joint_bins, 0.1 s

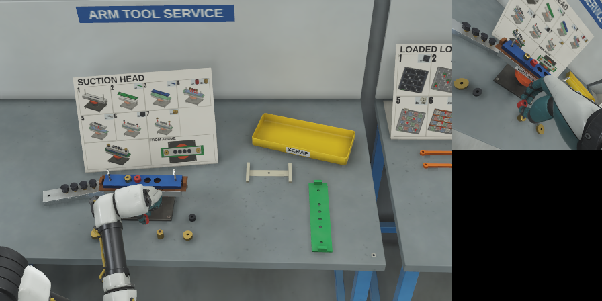R joints 3 31 115 25 -77 14, 456 -349 80, 2 0 -100, 100 -1 2, 12, tips 16 35 124, 24 62 125, 6 61 125, -10 41 57, -22 41 51. Torso joints 404. Base. Camera -596 -681 1379, 71 6 -70, 4 -100 -5

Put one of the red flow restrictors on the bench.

124 125 124 125 136 125 0 128 128 128 128 128 128 128 128 128 128 129 127 128 129 127 128 128 128 128
